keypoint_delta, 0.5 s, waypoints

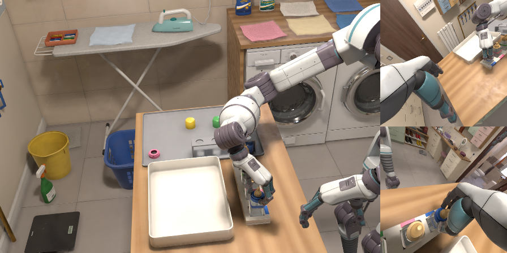R 171 1148 1099, -1 100 3, 70 2 -71, 41, tips 20 27 153, 30 90 154, 6 87 153. L 323 916 772, 0 100 -1, 99 0 -13, 119, tips 21 14 152, 30 -130 154, 6 -130 154. Base. Camera 1268, -4 60 80, 100 6 0

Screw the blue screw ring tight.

R498502503555501498451499494t503517497i499488498m500497499 L500500499500500501500501500 B500500500
